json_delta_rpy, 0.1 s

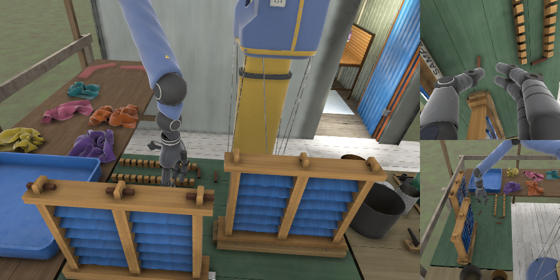R 803 -435 955, -5 1 -100, -94 33 5, 22, tips 0 -23 176, 15 21 178, -15 21 178. Base. Camera 1441 -305 1613, -81 -2 -59, -5 100 4

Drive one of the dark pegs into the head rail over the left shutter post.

{"arm": {"position": {"x": 10.5, "y": -1.3, "z": -19.6}, "rotation": {"roll": -0.2, "pitch": -0.4, "yaw": -0.3}}}
